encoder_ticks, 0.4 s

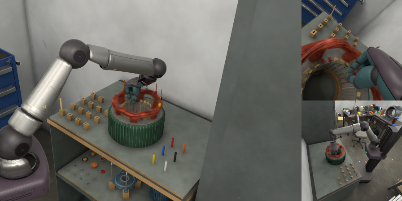R joints -18 46 -19 65 50 86 -120, 584 187 159, 4 4 -100, -36 93 2, 0, tips 15 37 125, 16 57 126, 6 43 73, -10 40 66, -21 39 59. Torso joints 638. Base. Camera 18 -918 951, 43 72 -54, 88 -47 7
1844,2571,1837,2785,2622,3023,687,0,15,37,125,16,57,126,6,43,73,-10,40,66,-21,39,59,638,0,0,2048

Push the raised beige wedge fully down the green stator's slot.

1835,2609,1828,2815,2632,2978,650,0,15,38,125,16,56,126,6,44,76,-10,41,65,-21,39,60,638,0,0,2048
